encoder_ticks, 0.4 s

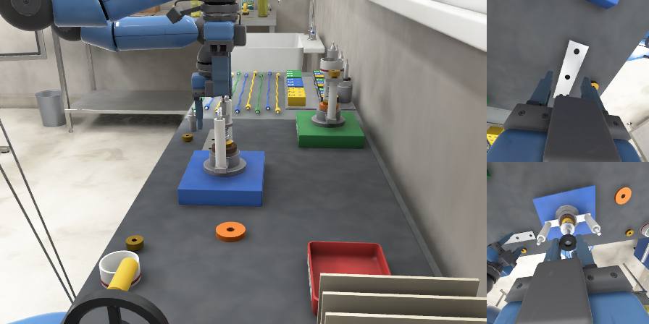R joints -22 39 68 0 -106 23, 609 2 1067, 0 0 -100, -1 -100 0, 32. L joints 1 20 72 0 -91 -85, 560 228 918, 1 0 -100, -99 -10 -1, 57. Torso joints 831. Base. Camera 705 -886 1288, -6 92 -39, 100 6 -1
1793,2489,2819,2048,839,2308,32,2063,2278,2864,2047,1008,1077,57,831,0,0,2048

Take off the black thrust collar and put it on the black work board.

1838,2435,2945,2048,766,2263,25,1983,2311,2946,2047,888,1442,57,831,0,0,2048
